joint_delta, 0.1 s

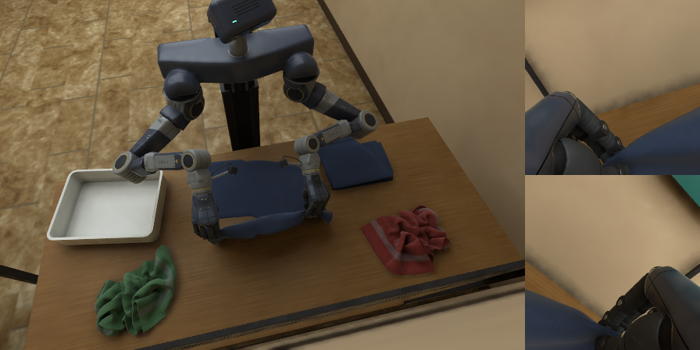R joints 49 73 -69 116 32 -82 50, 547 -179 235, 37 -4 -93, 93 5 37, 0, tips 16 35 125, 22 49 125, 5 49 126, -12 47 122, -28 49 109. L joints 56 63 -90 124 13 -75 83, 510 145 158, 41 -20 -89, -90 -24 -36, 0, tips 15 -32 123, 21 -47 125, 4 -47 125, -12 -47 121, -27 -49 110. Torso joints 530. Base. Camera 856 -79 1079, -50 9 -86, 20 98 -1

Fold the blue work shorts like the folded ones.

R500500500500501500500500t503540480i497478489m500488493l500500500 L499500500501499498501500t504466484i498519490m501509495r500500500l500499500 B500500500
